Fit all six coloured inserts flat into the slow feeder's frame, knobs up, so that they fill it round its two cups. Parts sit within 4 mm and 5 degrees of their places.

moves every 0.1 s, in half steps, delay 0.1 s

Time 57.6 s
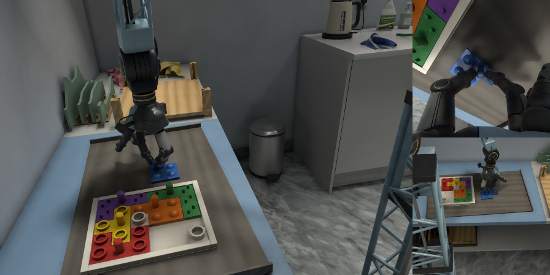C528 R455615438500600500422500563014t500479676i530624657m500516678r470622660e475434413

Rt500529485i500491507m500458474r500494505
R500496500t500529485i500492506m500457474r500495504
R500478500i500492505r500496503e498480488
R501456497i500492505r500496503
R503434486500504500500i500492505
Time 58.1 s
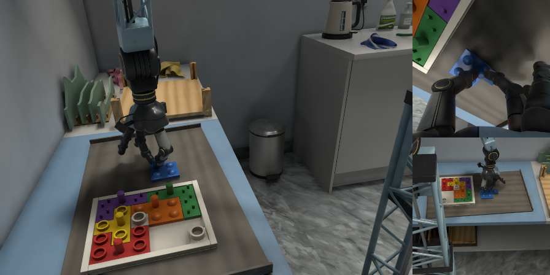C528 R455613438500600500422500563010t500482675i530612667m500516677r470611668e475433412

R509426473499512498500i500492505r500498501
R519446446499536498500i500492505
R526474420499562498500i500493504
R530492406499576498500r500497502
R528496407501580497500r500495503
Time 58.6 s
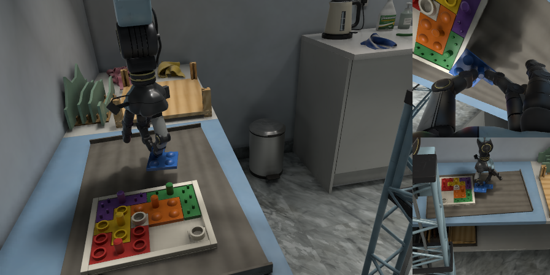C528 R459599427500600500442500581010t500482675i530600674m500516677r470608670e475417405

R530500406499580498500
R530500408500580500500
R531500414500578500500e521496558
R528500420499572498500i500499500r500498501e526512578
R524500415499570498500e530526589
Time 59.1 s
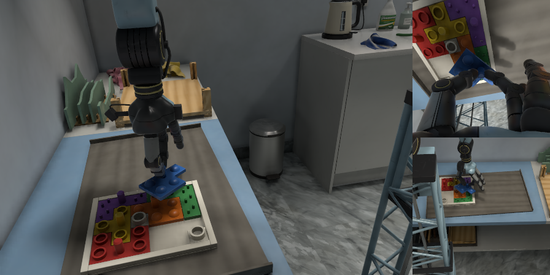C528 R467599402500600501514499599010t500482675i530598675m500516677r470603673e477414408

R526500414500570500500e529538581
R526512420498556501500i500497501r500498501
R521528429498532501500
R514536450498512501500
R506536476
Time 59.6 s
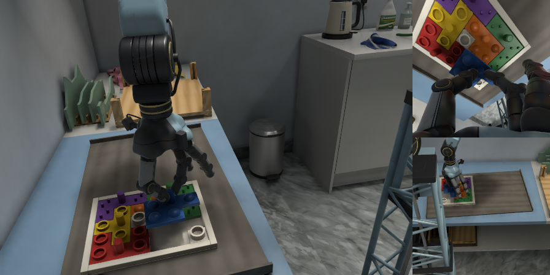C528 R474602381501600501563498578010t500482675i530595676m500516677r470601674e481425423

R503526497
hold
hold
hold
hold
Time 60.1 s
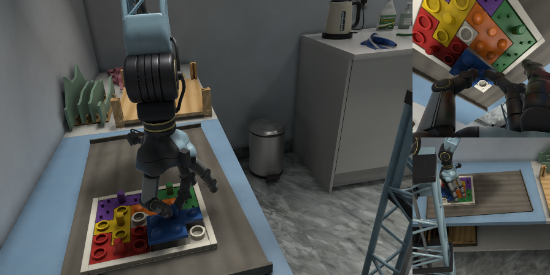C528 R475607378501600501564499577010t500482675i530594676m500516677r470600674e480432424

hold
hold
hold
hold
R502508499502502499500
R504516499503502497500
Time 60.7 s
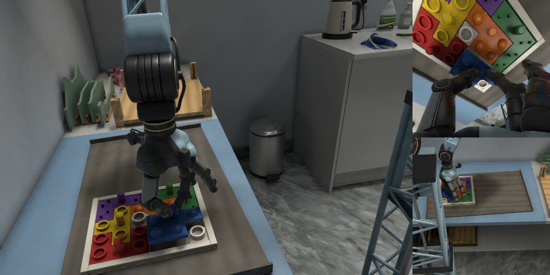C528 R475607378501600501564499577010t500482675i530594676m500516677r470600674e481432424

R502518499503502497500
R500516500
R502516499
R502514499
R500512500
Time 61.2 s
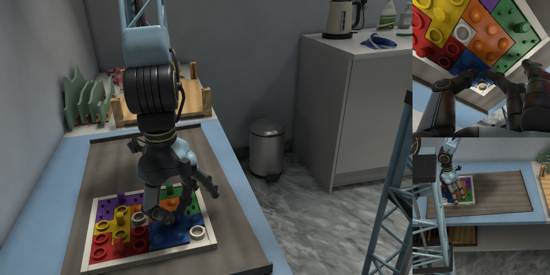C528 R476612378503600502565496576010t500482675i530594676m500516677r470600674e479436422

R498510501
R500506500
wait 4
Rt500515494m500476489
Rt500501500m500499500
R500500500t500499500m500501500
hold
Rt500499500
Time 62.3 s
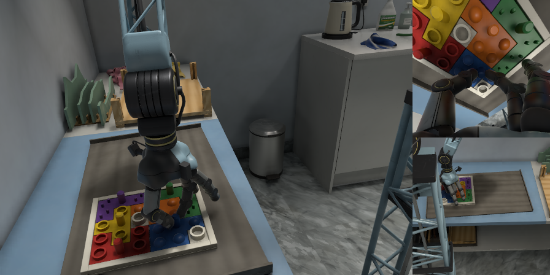C528 R476614378503600502565497576015t500480675i530594676m500518678r470600674e479438422

Rm500500499
Rt500495500i500502499m500504500r500502499
R500496500t500490500i500515492m500510500r500512492
R500480500t500485500i500517491m500514500r500518488
R502458499t500486500i500517490m500513500r500518487
R506434498499500503500t500487500i500516489m500512500r500513490e512438510
R512420498t500488500i500513490m500511500r500508494e519426518
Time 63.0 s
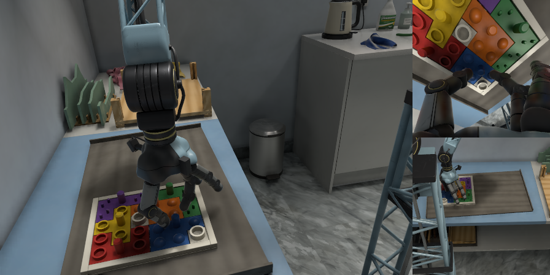C528 R476609378502600502565497576040t500467676i530610668m500531677r470616664e479434422

R529416498498500501500t500488500i500510492m500511500r500505496e528428524
R547422496498500501500t500488500m500512500e532434531
R559432493498500501500t500489500m500510500r500501499e534448535
R561442493498500501500t500493500e531460533
R552458496498500501500i500501499e527472527
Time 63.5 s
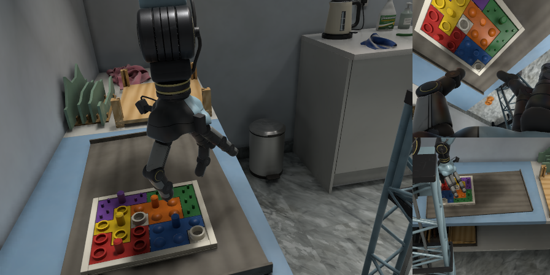C528 R485588377500600501565499576072t500451676i530624658m500547678r470624657e487416430

R537470495
R520486497
hold
hold
hold
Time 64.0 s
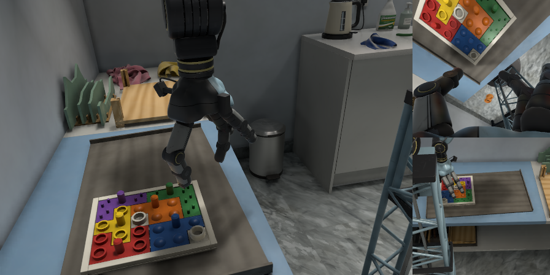C528 R493582376500600500565500576078t500448676i530625657m500550678r470625657e491412434

hold
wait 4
R500498500
hold
R500500500
hold
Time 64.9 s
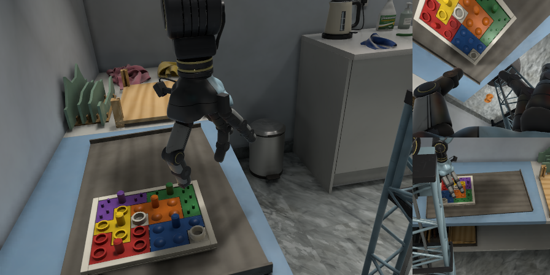C528 R493581376500600500565500576078t500448676i530625657m500550678r470625657e491411433

hold
hold
hold
hold
hold
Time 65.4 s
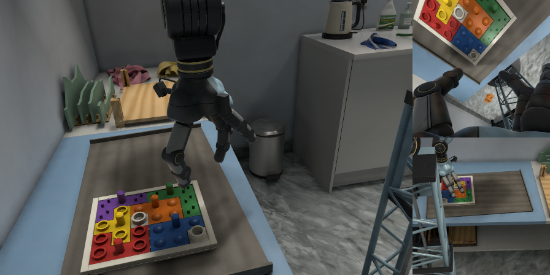C528 R493582376500600500565500576078t500448676i530625657m500550678r470625657e491412433

done
